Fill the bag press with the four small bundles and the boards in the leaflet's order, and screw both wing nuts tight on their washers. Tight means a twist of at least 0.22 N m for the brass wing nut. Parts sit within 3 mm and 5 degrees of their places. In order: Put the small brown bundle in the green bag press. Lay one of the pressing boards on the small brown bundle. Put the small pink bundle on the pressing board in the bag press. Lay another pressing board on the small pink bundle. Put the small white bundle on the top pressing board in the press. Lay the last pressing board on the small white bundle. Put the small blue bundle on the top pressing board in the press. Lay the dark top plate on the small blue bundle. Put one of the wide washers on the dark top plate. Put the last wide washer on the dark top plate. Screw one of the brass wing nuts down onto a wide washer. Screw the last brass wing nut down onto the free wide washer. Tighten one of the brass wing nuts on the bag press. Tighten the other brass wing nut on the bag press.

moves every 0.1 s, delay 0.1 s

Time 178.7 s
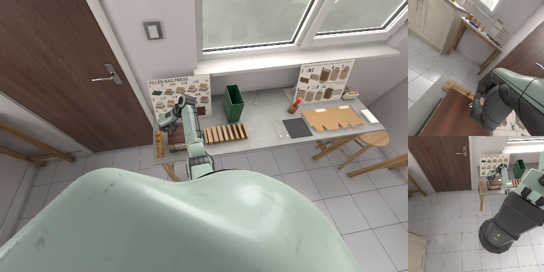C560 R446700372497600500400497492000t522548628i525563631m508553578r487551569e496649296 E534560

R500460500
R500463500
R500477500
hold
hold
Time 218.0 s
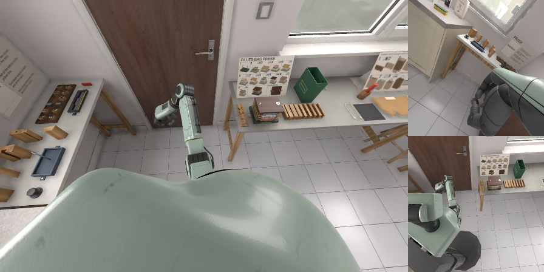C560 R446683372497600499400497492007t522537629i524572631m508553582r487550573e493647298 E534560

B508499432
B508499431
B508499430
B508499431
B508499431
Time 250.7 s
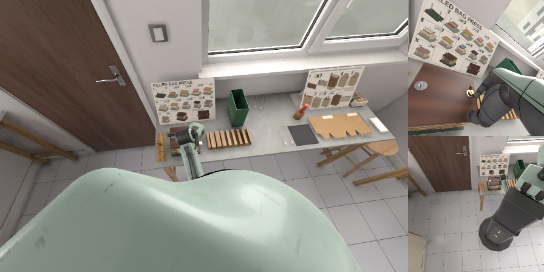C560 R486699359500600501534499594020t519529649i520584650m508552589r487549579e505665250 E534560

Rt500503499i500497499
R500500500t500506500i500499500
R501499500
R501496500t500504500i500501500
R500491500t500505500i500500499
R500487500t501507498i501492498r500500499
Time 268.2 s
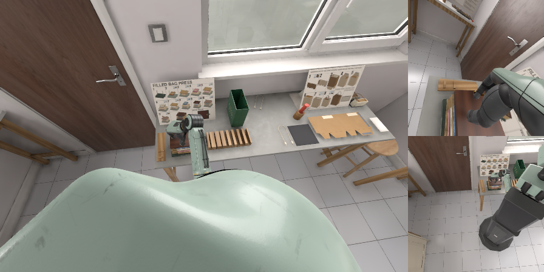C560 R459698357500600500411500546018t519529649i520580649m508552590r487548580e503662265 E534560

R485501507500493500500
R489501513499493500500i499504501
R494500516500493500500i499506501
R500500515500493500500i498507501
R504499513500495500500i498507501
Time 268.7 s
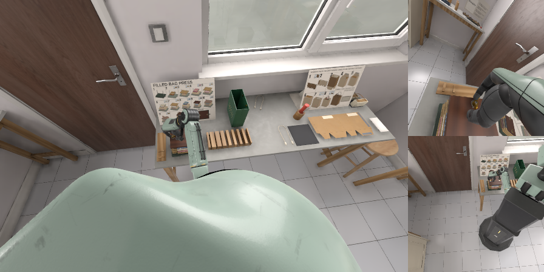C560 R453698362500600500406500533017t519530649i521579649m508552590r487548580e501660273 E534560

R504499509500498500500i498506501
hold
hold
hold
R502501500501511500500i500499500
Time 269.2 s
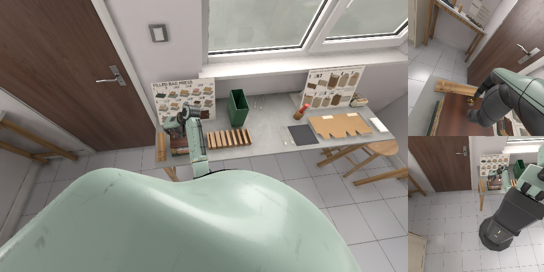C560 R454698365500600500405500530021t519530649i519586651m508552590r487548580e501658278 E534560

R503501499500522500500
R504500497500526500500i500498499
R505500497500526500500i500497499
R505501497501526500500i500496499
R503500496501526500500
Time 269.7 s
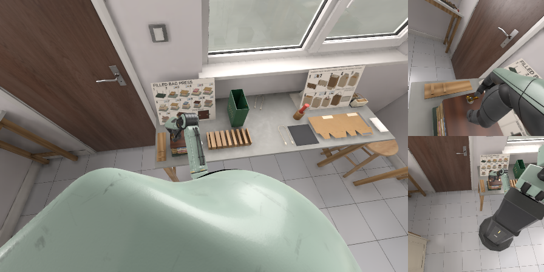C560 R456698364500600500425500566021t519529649i520586650m508552590r487548580e502661268 E534560

R503500494500526500500i500496499
R503500493500526499500i500495500
R502500492500526499500
R500500491500526500500
R498501491500526500500i500494499
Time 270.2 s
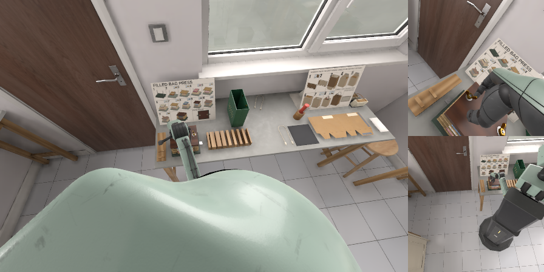C560 R457698361500600500466500594020t519529649i520585651m508552590r487548580e502664257 E534560

R497501490500526499500
R495501490500526499500
R493501491500526500500i500494499
R491501492499526500500
R491501493499524500500
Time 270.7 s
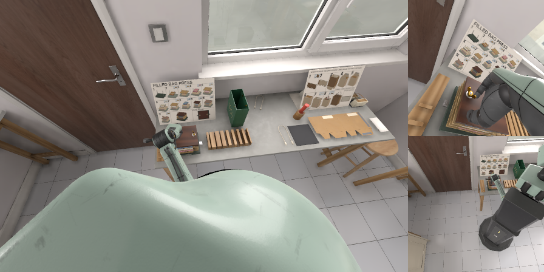C560 R455698356499600501516499599020t519529649i520584650m508552590r487548580e500664254 E534560

R494501496499515499500i500494498
R497500498i500493498
hold
Ri500495499
R498500498499498500500
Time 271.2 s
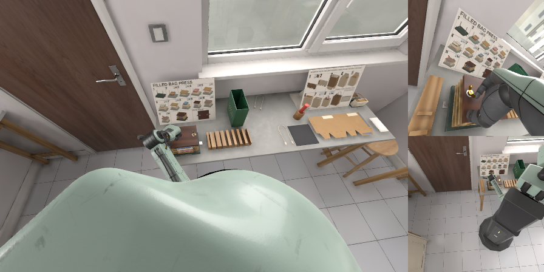C560 R453698355500600501535499594019t519529649i520583650m508552590r487548580e496663257 E534560

R499496499499494500500
R500492499499488500500
R501489500500479500500
R501490501500471501500
R501494503500468501500i499499500
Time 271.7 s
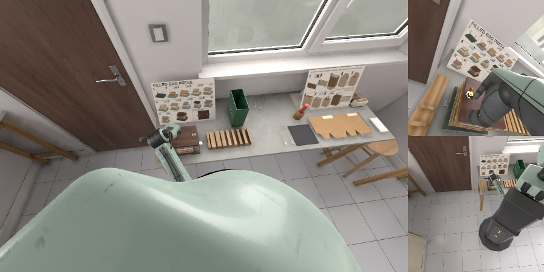C560 R454695355501600500511500599018t519529649i520580649m508552590r487548580e498664256 E534560

R500497505500468500500i499502501
R499499506500468500500i499504501
R498499508500468500500
R497500509500468500500
R497502510499468501500i500501500
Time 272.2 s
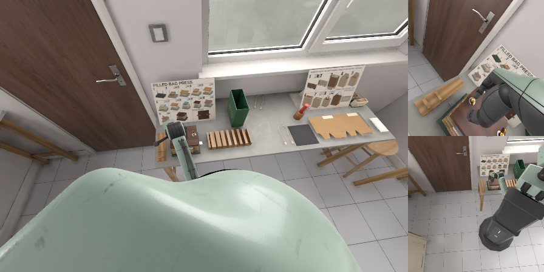C560 R453694358501600501452500587019t519530649i520582650m508552590r487548580e501664257 E534560

R498503510499468501500
R500505510500468501500
R502509508500469500500
R503510506500474500500
R502508504499481500500
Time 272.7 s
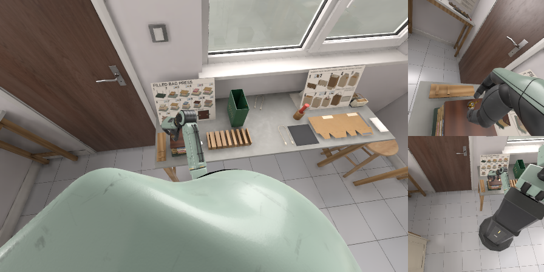C560 R453697363501600501410500545019t519530649i520583650m508552590r487548580e501660271 E534560

R503505503499495500500
R507502502500514500500
R509500500500526500500
R507499497500529500500
R506500496501529500500
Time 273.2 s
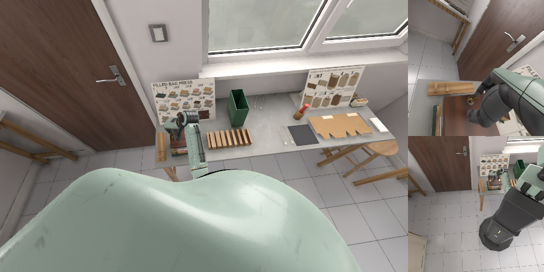C560 R456699364500600499418501557020t519530649i520585650m508552590r487548580e501661271 E534560

R505500495501530500500i499497499
R504500494500530500500i499496499
R503500492500530500500i499495499
R501500491501529499500
R500501490500529499500i500494499
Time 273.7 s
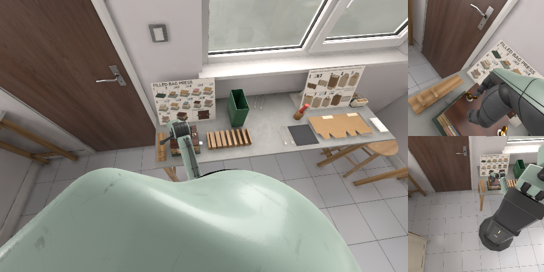C560 R457699361500600500462500593021t519529649i519586650m508552590r487548580e502664258 E534560

R498501489500529499500i500493499
R495501489500530499500
R493501490500530500500i500492499
R491501491499529500500
R492501492499522499500i501491499
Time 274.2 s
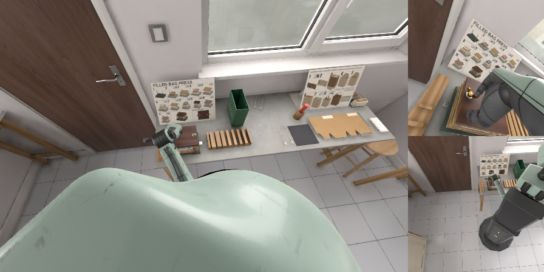C560 R455699356499600501518499598021t519529649i519586650m508552590r487548580e499664255 E534560

R495501495499510499500
Ri501490499
hold
Ri501490498
hold
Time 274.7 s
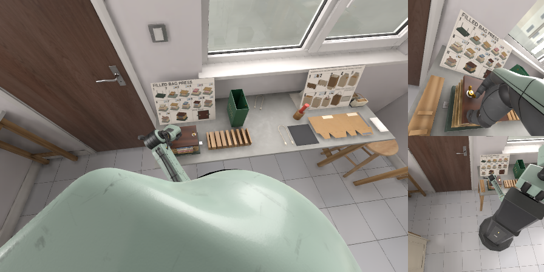C560 R453699355500600501532499595020t519529649i520584651m508552590r487548580e496663257 E534560

Ri501491498
hold
hold
R499496498499494500500
R500492498499488500500
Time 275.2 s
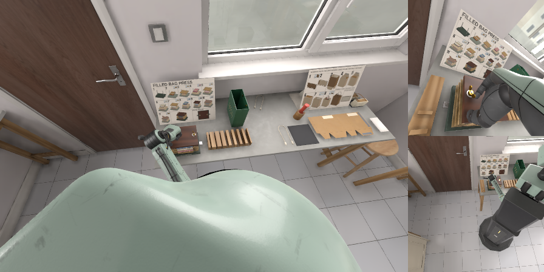C560 R453699355500600500531500595019t519529649i520583650m508552590r487548580e496663257 E534560

R501489499500479500500
R501489500500471500500
R500493502500467500500i500496499
R498496505500467500500i500500499
R499499506500468500500i499506501
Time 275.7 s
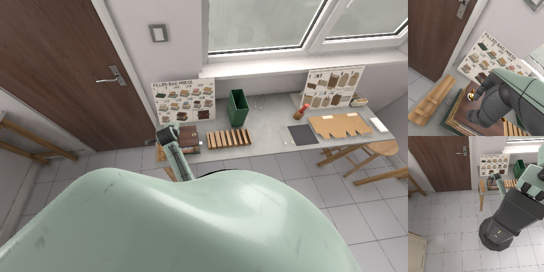C560 R454694356501600500484500599016t519529649i521576649m508552590r487548580e500664255 E534560

R497500508500467501500i499507501
R496500509500467501500i499505501
R497501509500468500500
R498503509499467500500
R500506509499468501500
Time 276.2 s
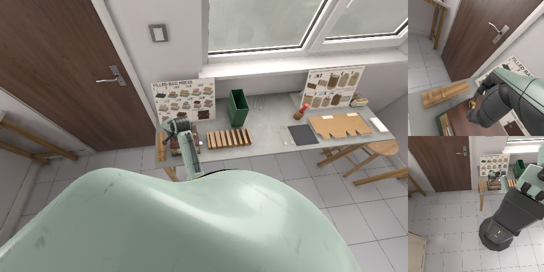C560 R452694360501600501430500571019t519530649i520583650m508552590r487548580e501663262 E534560

R502509508500470501500
R502510506500474500500
R502507505500480500500
R503504503500493500500
R506502502499510500500
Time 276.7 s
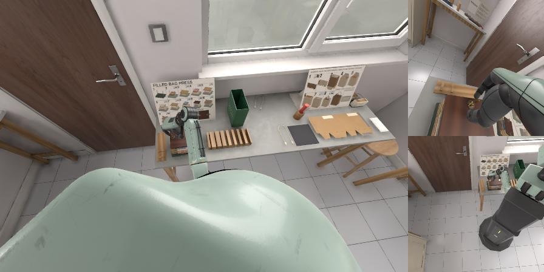C560 R453698364500600501405500531019t519530649i520583650m508552590r487548580e500659276 E534560

R508501501499520500500
R506500500500523500500
R505500499501524500500
R505500498501524500500
R505500498501524500500i499496500
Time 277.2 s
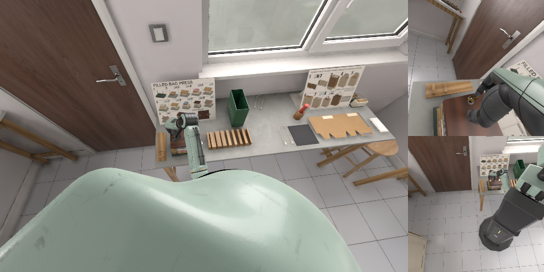C560 R456699364500600500423500564021t519530649i520586650m508552590r487548580e502661269 E534560

R505500497500524500500
R504500496500519500500i499495499
Ri500494499
R502501500501503499500i500493499
Ri500492499
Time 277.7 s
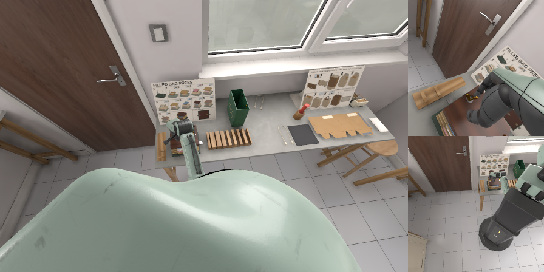C560 R457699363499600500445500584021t519529649i520586651m508552590r487548580e502663260 E534560

R503500499
hold
R503501499499502499500i500492498
R503501497499508499500
R503500494500517500500
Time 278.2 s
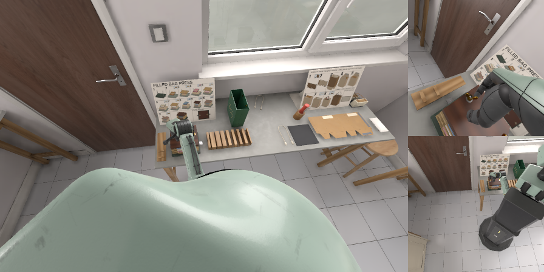C560 R457699362500600500448500585020t519529649i520584650m508552590r487548580e502663260 E534560

R502500492500522500500
R501500491500523500500i500492499
R500500491500524499500
R499501490500524499500
R499501492500519500500i501490498
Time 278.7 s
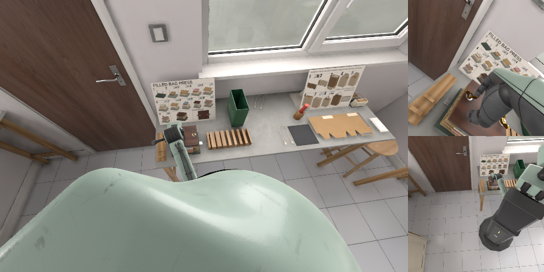C560 R456699359500600500486500599021t519529649i519586651m508552590r487548580e502664255 E534560

R500501494i501489498
Ri501488497
hold
Ri501488498
Ri501489498
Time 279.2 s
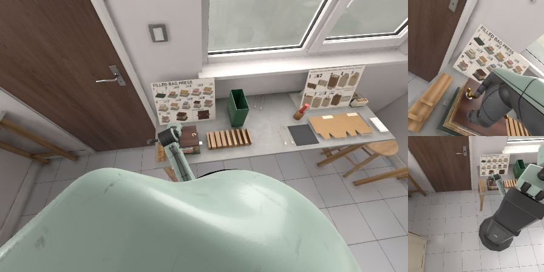C560 R456699358500600501498499600020t519529649i520584650m508552590r487548580e501664254 E534560

R500500497499502499500
R499500496499505499500
R497500494500510500500
R495501492500517500500i501488498
R493501491499521500500
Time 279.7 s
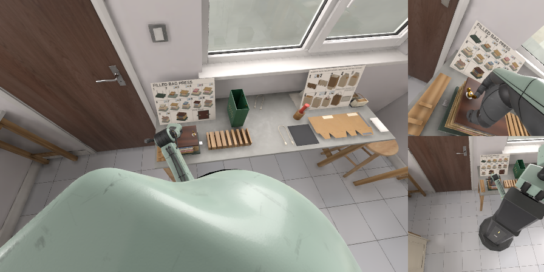C560 R455699357500600501510499599020t519529649i520584650m508552590r487548580e500664254 E534560

R491500491499523500500
R490501492499523500500
R488502493499522500500i502484496
R489501493499517500500i502481496
R493501494499508499500i503478496
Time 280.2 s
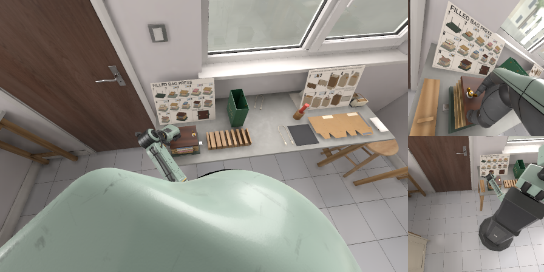C560 R451699355500600501550499587024t519529649i519592651m508552590r487548580e492662260 E534560

Ri503474495
R496501494499500500500i504472495
Ri504471494
Ri504469493
Ri504468493
Ri505466492
Ri505465491
Ri505464491
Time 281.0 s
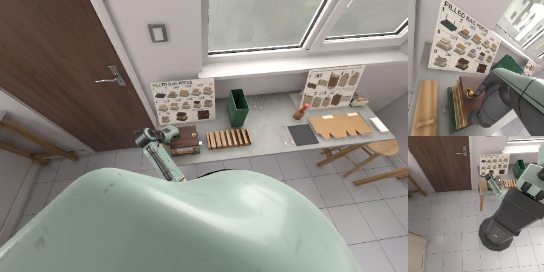C560 R451699355501600501554499584024t519529649i519591651m508552590r487548580e490662261 E534560

Ri506463490
R494501492i506462489
R493501490i506461489
hold
Ri506460488
hold
Ri507460488
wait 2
R492501491
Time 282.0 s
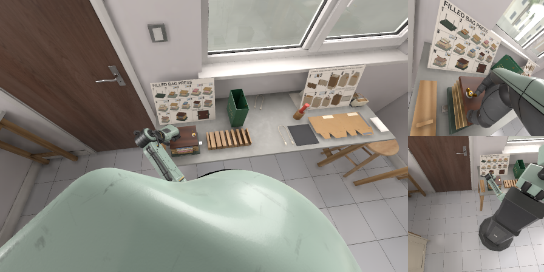C561 R451699355501600501554498584023t519529649i521591651m508552590r487548580e490662261 E534560

R492501492
R495501496
R498501500
R500500503
R500499503499498501500
R499494500499494501500
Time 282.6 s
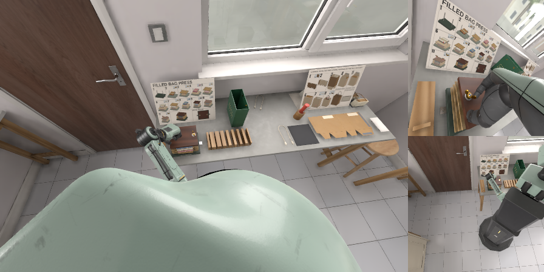C560 R453699358501600500554499584017t519529649i522579649m508552590r487548580e490661263 E534560

R498489497500490501500i503474490
R500485495500485500500i502477490
R504483495500479500500i502479491
R512489497500474500500i498502501
R520493502500472500500i496521508
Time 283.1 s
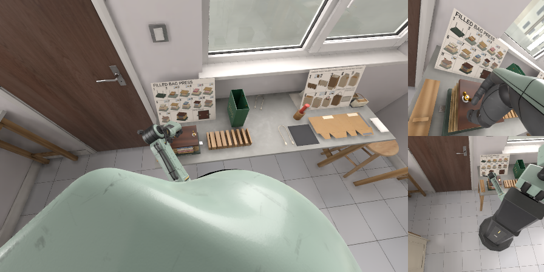C560 R455694358500600500534500594005t519530649i525555640m508552590r487548580e495663260 E534560

R523496505500472501500i496524508
R523498505500472501500i497517504
R523499504501473500500
R523500505501473500500i499504501
R522500507500473500500
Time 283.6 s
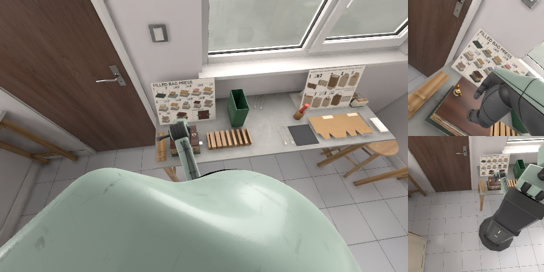C560 R467692360500600500481500598018t519530649i520581649m508552590r487548580e503664255 E534560

R522500508500473500500
R522501508500473500500
R523501509500471500500
R522501509500470500500
R519504509500470500500
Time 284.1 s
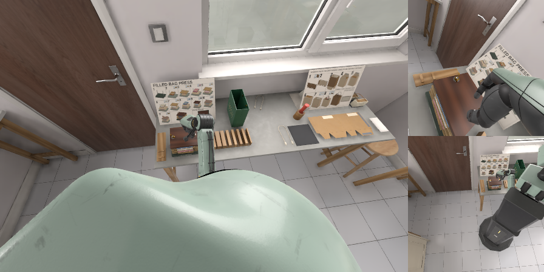C560 R479692364500600500433500575020t519529649i520583650m508552590r487548580e507663264 E534560

R514508508499471500500
R508510507499477500500
R504511505500483499500
R501511502500489499500
R502508501500498500500
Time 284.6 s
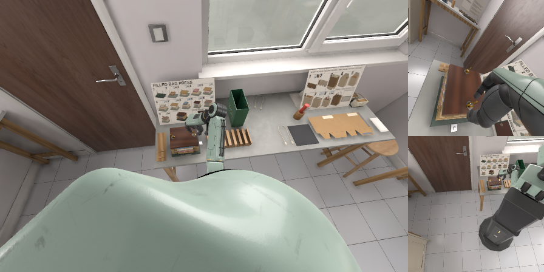C560 R485696368500600500406500535020t519529649i520583650m508552590r487548580e510658278 E534560

R505504501500512500500
R508501501500522500500
R507500499500525500500
R506500498500526500500
R505500497501526500500i500497499
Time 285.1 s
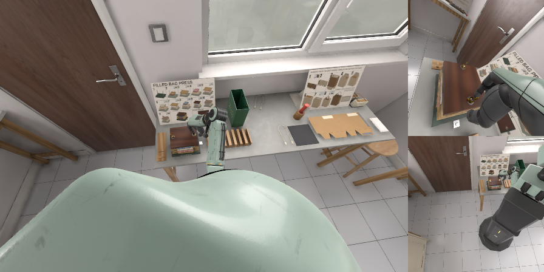C560 R488699369500600500417500556021t519529649i520585651m508552590r487548580e510660273 E534560

R505500496501526499500
R504500495500526499500i500496499
R503500493500527500500i500495499
R502500492501526500500i500494499
R501501491501526499500i500493499
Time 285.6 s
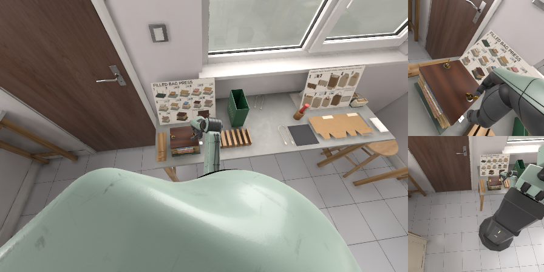C560 R490699366500600500454500589021t519529649i520586650m508552590r487548580e508664259 E534560

R500501490500526499500
R498500490500526499500i500492499
R496501490500526500500i500491499
R494501490499526500500
R492501491499526499500i500490498
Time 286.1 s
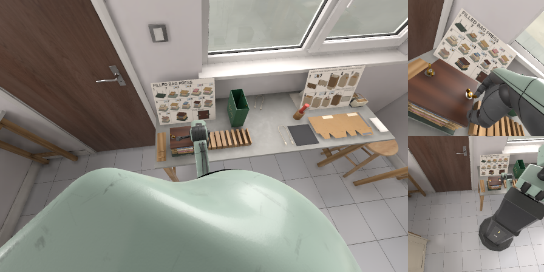C560 R489699362500600501502499600021t519529649i519587650m508552590r487548580e506665249 E534560

R492501492500523499500i501489498
R495501494500513500500
R497500497499504500500i501488498
hold
Ri501488498
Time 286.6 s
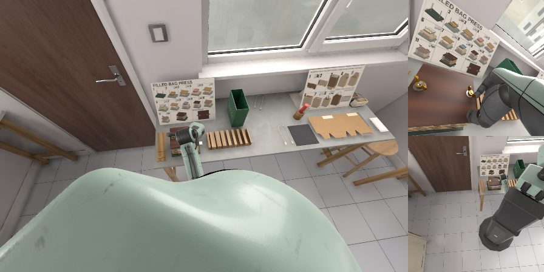C560 R486699360500600501533499594021t519529649i519586650m508552590r487548580e505665250 E534560

Ri501488498
hold
R499501497
hold
Ri501489497
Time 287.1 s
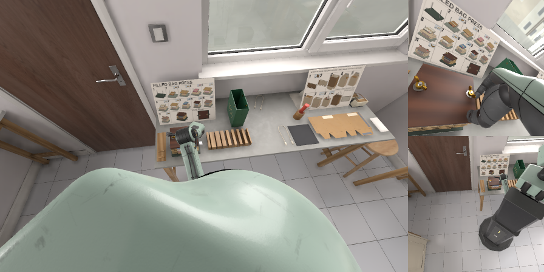C560 R486699360500600501533499594020t519529649i520583650m508552590r487548580e505665250 E534560

hold
R498498497499497500500
R499494497499491500500
R500491498500484500500
R500489500500476500500i500493499
